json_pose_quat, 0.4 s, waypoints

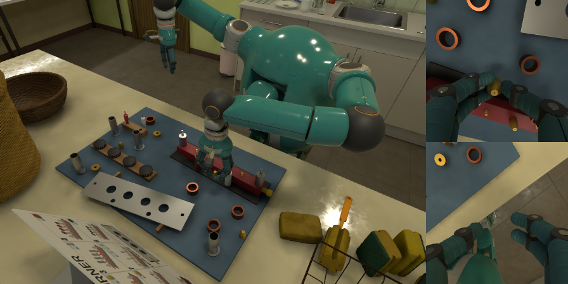R 323 -312 212, 0 0 -100, -32 -95 0, 34, tips 0 -27 146, 12 25 147, -12 25 147. L 487 128 106, 1 0 -100, 53 -85 1, 6, tips 0 12 145, 12 -10 146, -12 -12 146. Base. Camera 833 493 683, -50 -54 -67, -75 66 2
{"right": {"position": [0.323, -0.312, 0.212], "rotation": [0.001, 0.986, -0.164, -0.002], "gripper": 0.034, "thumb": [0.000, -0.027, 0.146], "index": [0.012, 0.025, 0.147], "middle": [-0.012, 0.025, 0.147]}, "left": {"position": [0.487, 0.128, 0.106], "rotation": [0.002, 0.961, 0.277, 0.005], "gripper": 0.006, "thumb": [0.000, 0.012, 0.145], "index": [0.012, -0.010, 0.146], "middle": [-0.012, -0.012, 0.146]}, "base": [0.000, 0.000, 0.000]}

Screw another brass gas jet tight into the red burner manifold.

{"right": {"position": [0.322, -0.312, 0.212], "gripper": 0.035}, "left": {"position": [0.436, 0.107, 0.103], "rotation": [0.004, 0.834, 0.551, 0.001], "gripper": 0.000, "thumb": [0.000, 0.001, 0.140], "index": [0.012, -0.003, 0.143], "middle": [-0.012, -0.003, 0.143]}}
